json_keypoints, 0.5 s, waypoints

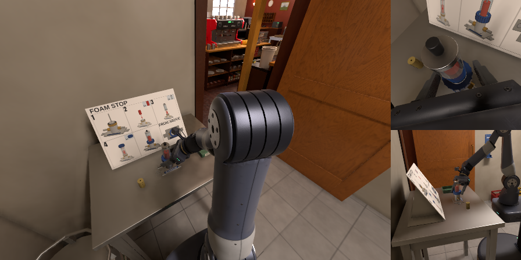R 466 53 66, 44 60 -67, 81 -59 0, 70. Camera 18 117 580, 70 -33 -63, -43 -91 0
{"arm": {"points": [413.1, -18.7, 146.0, 429.4, 79.8, 65.5, 502.3, 26.5, 65.7]}}

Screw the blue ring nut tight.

{"arm": {"points": [494.6, -32.4, 144.2, 422.0, 37.1, 64.6, 507.1, 67.1, 64.4]}}
